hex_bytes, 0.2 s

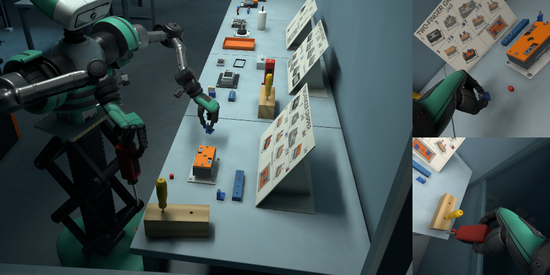R -203 589 816, -14 95 -28, 90 0 -43, 37, tips 13 18 124, 22 70 125, 7 71 126, -10 43 56, -21 37 54. L 11 812 1303, 1 100 -1, -92 1 38, 1, tips 15 -33 124, 17 -55 126, 7 -44 68, -10 -40 61, -20 -38 55. Base. Camera 883, 0 55 83, 100 0 0

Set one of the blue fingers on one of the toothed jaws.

800800800800800800C448008008008008008008008008008008008008008008008CA7BB6D08097F79DCFFB800800800800800800800800800800800800800800800800800800
